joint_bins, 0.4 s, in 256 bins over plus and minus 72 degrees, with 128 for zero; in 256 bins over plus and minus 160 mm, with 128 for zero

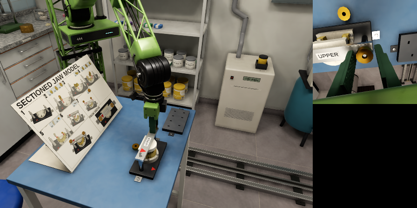R joints 7 63 69 0 48 130, 1061 -120 950, 0 0 -100, -69 73 0, 36. Torso joints 816. Base. Camera 1589 -490 1513, -66 48 -57, 59 81 -1

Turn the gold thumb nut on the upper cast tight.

128 128 128 128 128 66 88 128 128 128 128
